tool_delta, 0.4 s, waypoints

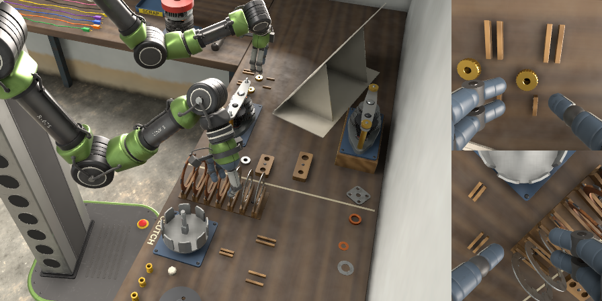R -11 883 733, 0 100 0, -51 0 86, 42, tips 0 -30 146, 12 29 146, -12 29 146. L 110 979 1347, -1 100 -3, 36 4 93, 39, tips 0 29 145, 12 -27 147, -12 -27 147. Base. Camera 1863, -1 72 69, 100 1 0

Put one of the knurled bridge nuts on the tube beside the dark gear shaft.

R500500500500500500501t500500500i500500500m500501500 L500502547500500500501t500500500i500500500m500500500 B500500500
